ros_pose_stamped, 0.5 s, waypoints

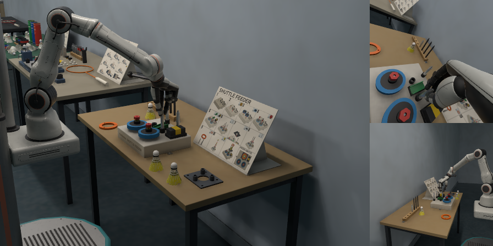R 575 -154 171, 3 2 -100, 80 61 4, 5, tips 21 52 176, 34 78 178, 9 79 178, -14 61 80, -31 59 72. Base. Camera -409 -1990 875, 49 80 -35, 86 -52 0
pose: {position: {x: 0.5753, y: -0.1542, z: 0.1709}, orientation: {x: 0.444, y: 0.896, z: 0.015, w: 0.009}}
gripper: {position: 0.0051}
thumb: {thumb_x: 0.0214, thumb_y: 0.0524, thumb_z: 0.1763}
index: {index_x: 0.0342, index_y: 0.0783, index_z: 0.1781}
middle: {middle_x: 0.0092, middle_y: 0.0792, middle_z: 0.1778}
ring: {ring_x: -0.0143, ring_y: 0.0608, ring_z: 0.0795}
little: {little_x: -0.0313, little_y: 0.0594, little_z: 0.0725}
base: {forward: 0.0000, left: 0.0000, turn_left: 0.000}

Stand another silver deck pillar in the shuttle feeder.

pose: {position: {x: 0.5755, y: -0.1538, z: 0.1645}, orientation: {x: 0.444, y: 0.896, z: 0.015, w: 0.009}}
gripper: {position: 0.0000}
thumb: {thumb_x: 0.0222, thumb_y: 0.0615, thumb_z: 0.1733}
index: {index_x: 0.0329, index_y: 0.0740, index_z: 0.1762}
middle: {middle_x: 0.0089, middle_y: 0.0733, middle_z: 0.1750}
ring: {ring_x: -0.0148, ring_y: 0.0606, ring_z: 0.0799}
little: {little_x: -0.0308, little_y: 0.0594, little_z: 0.0725}
base: {forward: 0.0000, left: 0.0001, turn_left: 0.000}
